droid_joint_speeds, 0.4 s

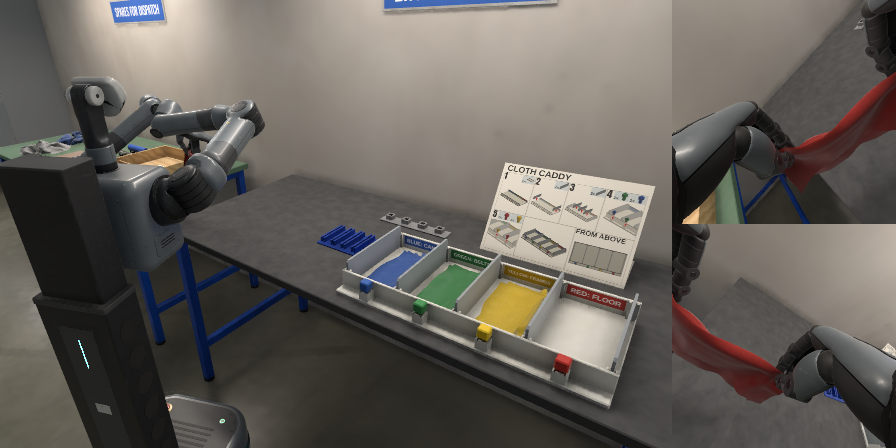R joints 111 37 -83 103 83 -103 122, 550 32 268, 0 -1 -100, 79 -61 0, 0, tips 17 42 121, 24 56 124, 6 52 125, -13 50 121. L joints 61 50 -27 92 73 -85 4, 665 177 267, 0 0 -100, -79 62 0, 0, tips 17 -39 123, 24 -53 125, 6 -52 123, -13 -48 121. Torso joints 599. Base. Camera -814 -865 728, 87 26 -43, 27 -96 -4

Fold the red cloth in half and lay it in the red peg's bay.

[0.01, 0.00, 0.01, 0.00, 0.01, -0.01, -0.01, 1.00, 0.000, 0.000, 0.000, 0.000, 0.000, 0.000, 0.000, 0.000, 0.000, 0.000, 0.000, 0.000, 0.02, 0.00, 0.00, -0.01, 0.00, -0.01, 0.00, 1.00, 0.000, 0.000, 0.000, 0.000, 0.000, 0.000, 0.000, 0.000, 0.000, 0.000, 0.000, 0.000, 0.000, 0.000, 0.000, 0.000]
